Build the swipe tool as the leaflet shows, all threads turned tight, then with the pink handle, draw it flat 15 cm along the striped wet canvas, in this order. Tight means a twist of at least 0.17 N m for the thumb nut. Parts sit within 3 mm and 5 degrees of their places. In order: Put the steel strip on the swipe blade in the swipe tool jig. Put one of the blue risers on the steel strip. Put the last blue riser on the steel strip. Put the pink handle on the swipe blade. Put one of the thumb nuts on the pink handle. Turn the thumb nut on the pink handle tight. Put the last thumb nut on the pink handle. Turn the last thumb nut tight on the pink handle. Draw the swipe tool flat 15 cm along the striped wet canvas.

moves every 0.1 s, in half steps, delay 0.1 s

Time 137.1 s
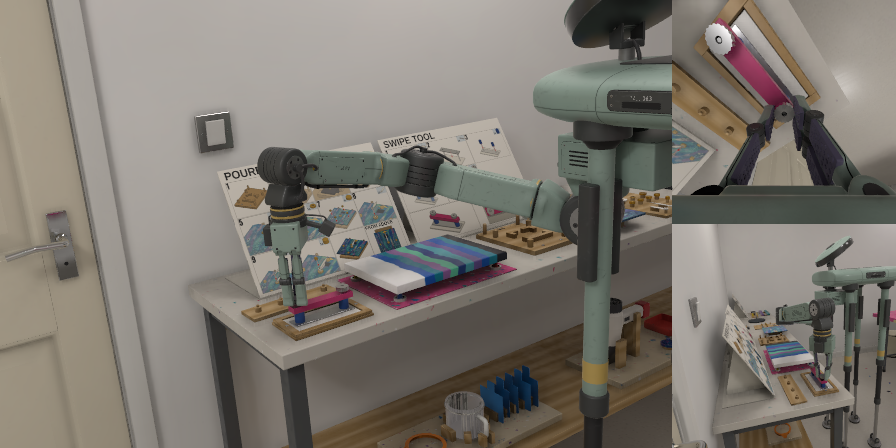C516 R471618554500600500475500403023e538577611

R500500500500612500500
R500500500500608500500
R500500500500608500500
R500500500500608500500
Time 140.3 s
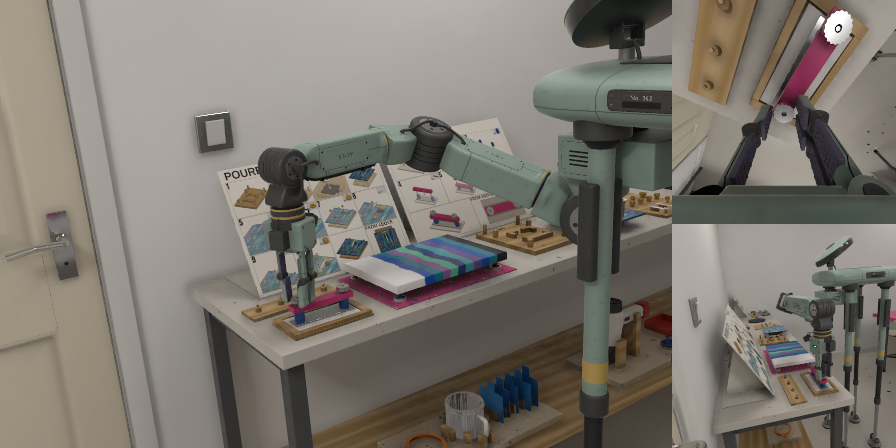C516 R471619554500600500586500449031e543562608

R500500500500414500500
R500502500500394500500
R500500500500392500500
R500500500500390500500
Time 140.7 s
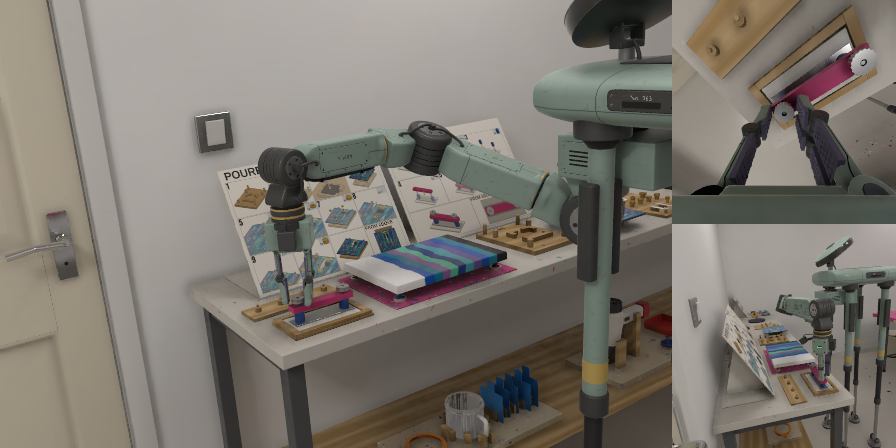C516 R471619554500600500600500500031e542565609

R500500500500392500500
R500500500500392500500
R500500500500390500500
R500500500500392500500
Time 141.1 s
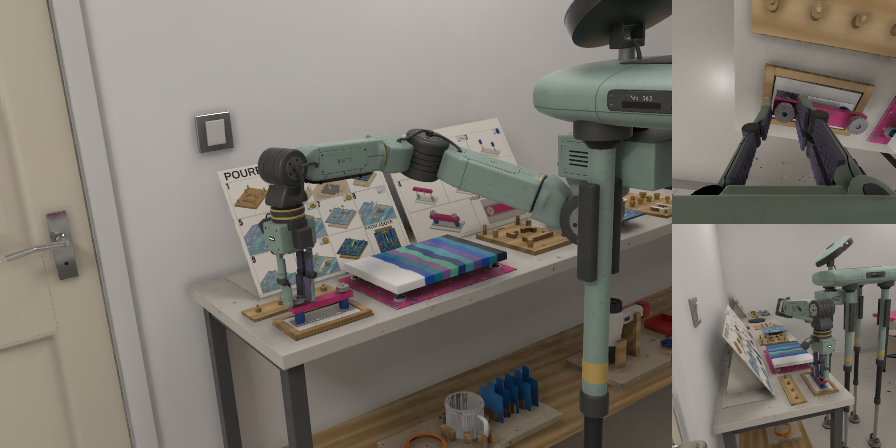C516 R471619554500600500568500573031e541568610

R500500500500390500500
R500500500500390500500
R500500500500390500500
R499500498500388500500
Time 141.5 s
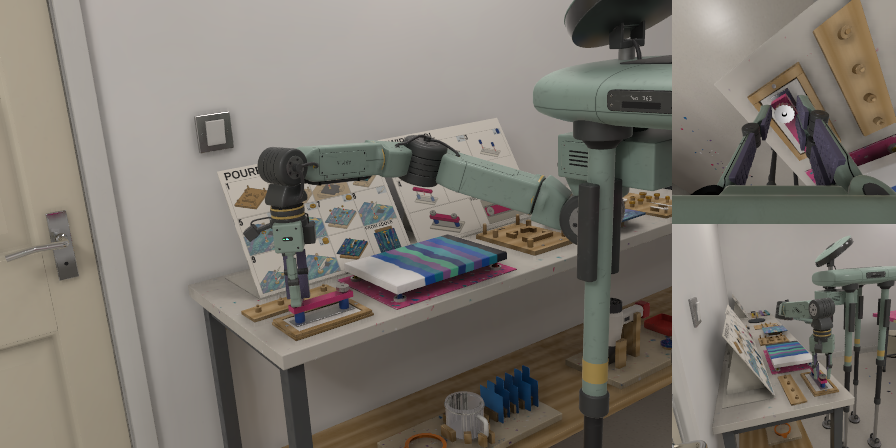C516 R471619554500600500494500600031e540571611

R500500500500390500500
R500500500500390500500
R500500500500390500500
R500500500500390500500
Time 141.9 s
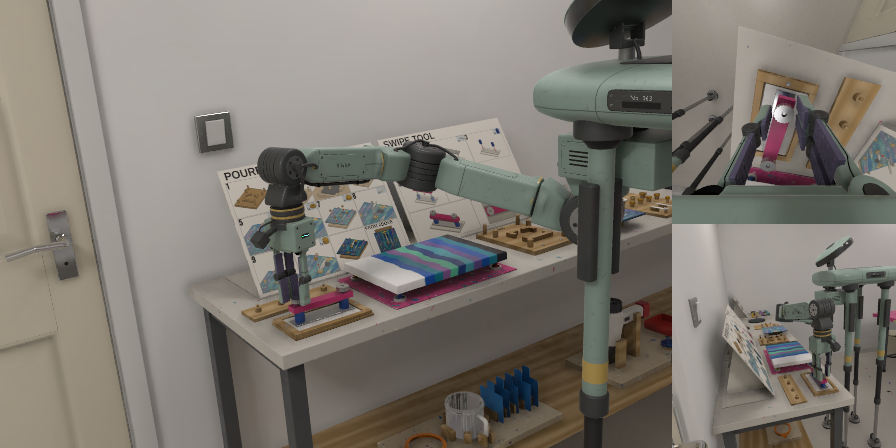C516 R471618554500600500422500563031e539574611

R500500500500390500500
R500500500500390500500
R500500500500392500500
R500500500500392500500
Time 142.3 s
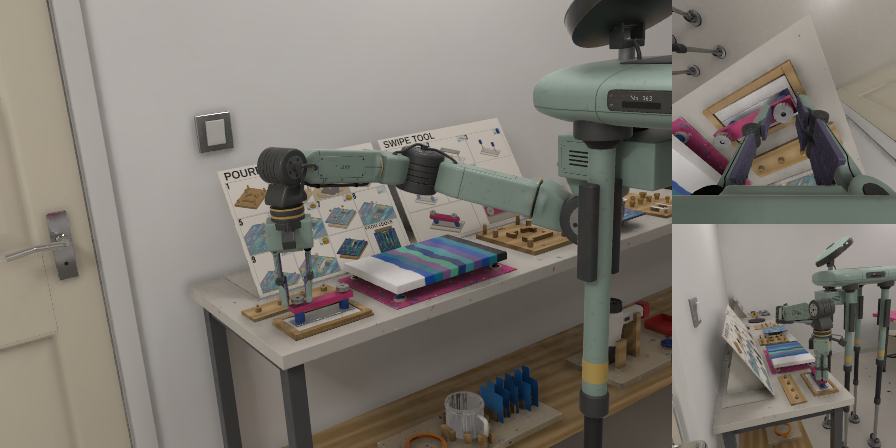C516 R471618554500600500401500486031e538576611

R500500500500390500500
R500500500500390500500
R500500500500390500500e502492499
R500500500500390500500
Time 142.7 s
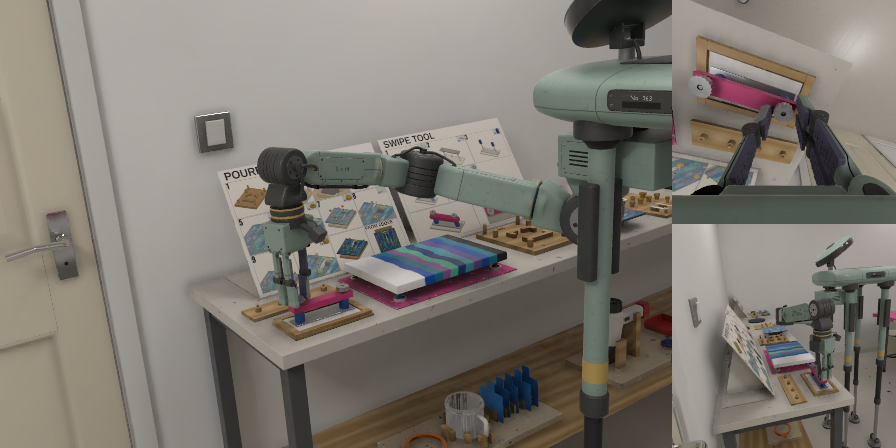C516 R471618554500600500442500419031e538578611

R500498500500392500500
R500500500500392500500
R500500500500400500500
R500500500500436500500
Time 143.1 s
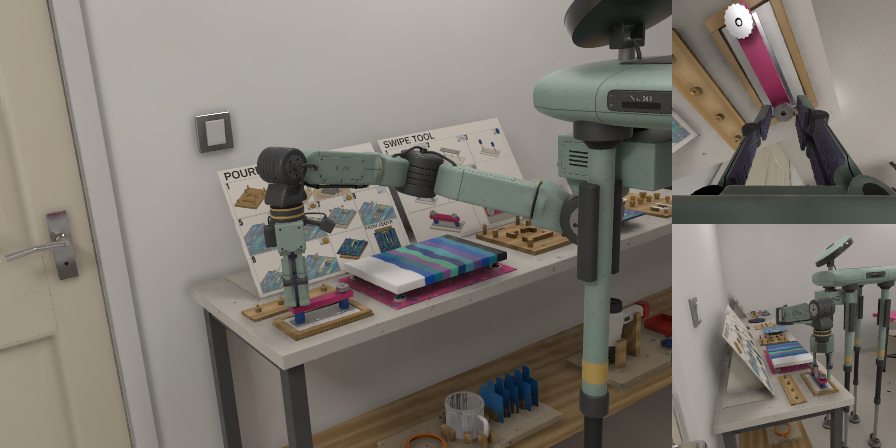C516 R471618554500600500520500402031e538578611

R500500500500474500500
hold
R500500500500500500490
hold
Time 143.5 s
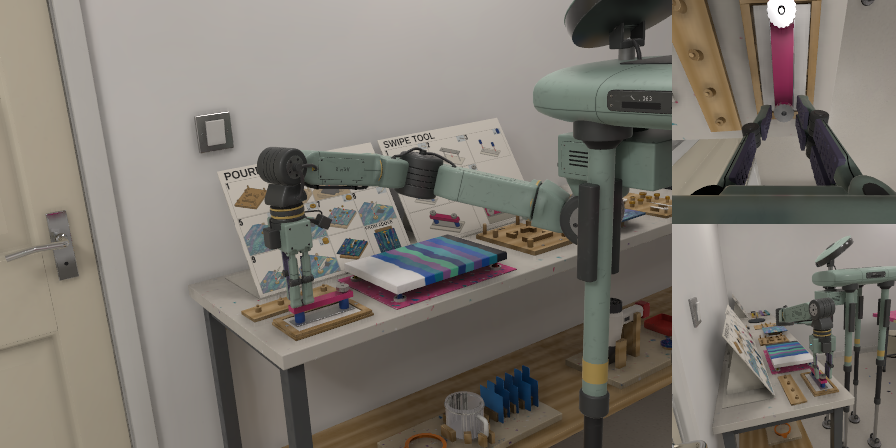C516 R471618554500600500548500412031e538579611

hold
hold
R500500500500502500496
hold
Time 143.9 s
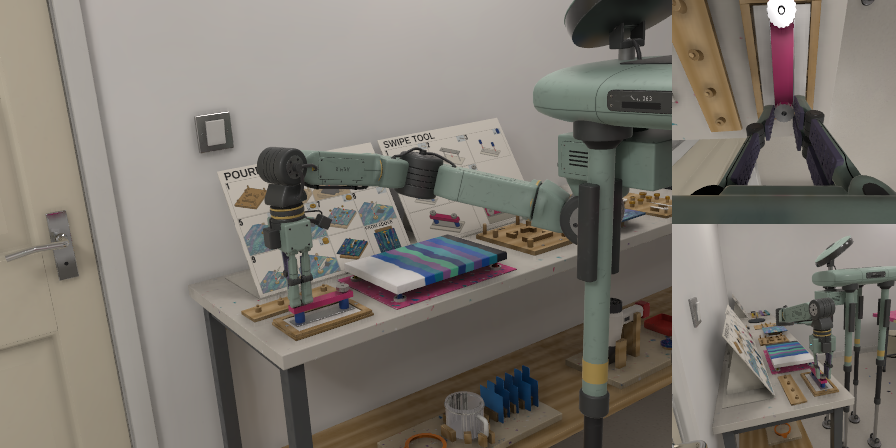C516 R471618554500600500548500412024e538579611

hold
hold
R500500500500544500500
R500500500500590500500
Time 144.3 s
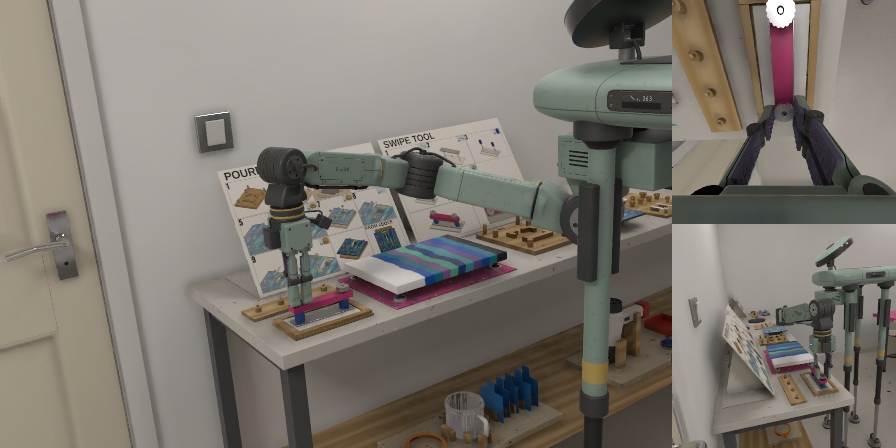C516 R471618554500600500544500410023e538579611

R500500500500608500500
R500500500500610500500
R500500500500610500500
R499500498500612500500
